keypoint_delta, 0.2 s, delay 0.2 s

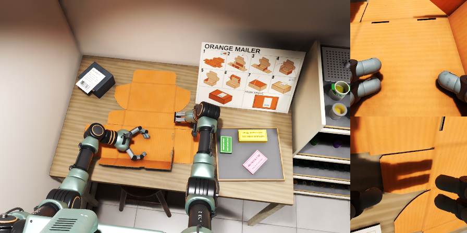R 43 1357 613, -33 91 27, -94 -33 -2, 54, tips 0 -36 134, 12 35 135, -12 35 135. L -129 1384 508, 84 54 -1, -9 13 -99, 59, tips 0 39 134, 12 -36 136, -12 -37 136. Base. Camera 1398, 0 91 42, 100 0 0

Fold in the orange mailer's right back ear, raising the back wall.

R501503503504502499496499499t500500500i500500500m500500500 L498516500501502521497504488t500490502i500500501m500504501 B500500500
